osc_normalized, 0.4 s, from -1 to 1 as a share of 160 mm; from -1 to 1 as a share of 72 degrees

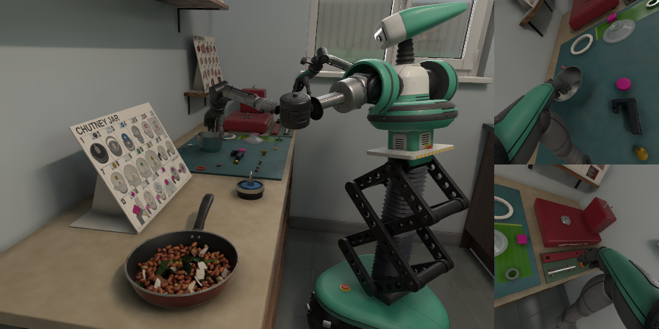R 591 3 1037, 0 0 -100, 100 0 0, 96, tips 15 -12 123, 21 106 124, 4 106 125, -13 107 122, -28 104 102. L 492 542 909, -1 0 -100, -95 33 1, 96, tips 15 29 113, 21 -122 114, 4 -123 114, -12 -123 111, -29 -120 90. Base. Camera -697 1223 1244, 78 -54 -32, -56 -83 3

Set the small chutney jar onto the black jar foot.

[0.000, 0.000, 0.000, 0.000, 0.000, 0.000, -1.00, 0.000, 0.000, 0.000, 0.000, 0.000, 0.000, 0.000, 0.000, 0.000, 0.000, 0.000, 0.000, 0.000, 0.000, 0.000, 0.305, -0.076, 0.003, -0.001, -0.004, -0.065, -1.00, 0.000, 0.000, 0.000, 0.000, 0.000, 0.000, 0.000, 0.000, 0.000, 0.000, 0.000, 0.000, 0.000, 0.000, 0.000, 0.000, 0.000, 0.000]
